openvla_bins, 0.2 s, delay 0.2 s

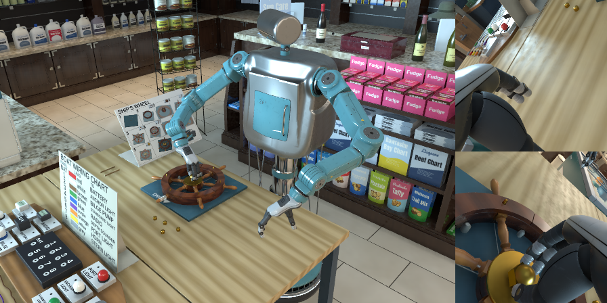R -153 106 1781, 3 88 47, 52 39 -76, 24, tips 14 27 124, 22 67 125, 4 66 125. L 168 261 1362, 3 88 47, 97 -13 20, 96, tips 15 11 123, 21 -104 125, 4 -104 125. Base. Camera 991, -3 -88 -47

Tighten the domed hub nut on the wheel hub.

128 128 128 130 198 166 25 128 128 128 128 128 128 128 128 128 128 128 128 128 128 128 255 128 128 128 128 128 128 128 128 128 128 128 128
